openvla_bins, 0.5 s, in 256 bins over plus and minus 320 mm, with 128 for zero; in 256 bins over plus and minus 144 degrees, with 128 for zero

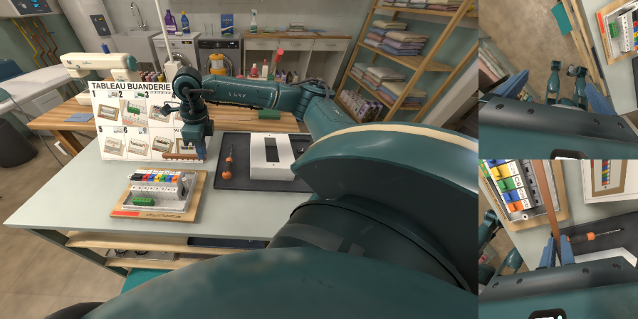R -115 -19 524, 0 72 69, 6 -69 72, 11. L -334 103 134, 0 72 70, 71 -49 51, 110. Base. Head -45 44. Camera 493, 0 -72 -70

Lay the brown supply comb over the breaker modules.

100 139 118 128 128 128 1 128 128 128 128 128 128 255 128 128 128 128 128
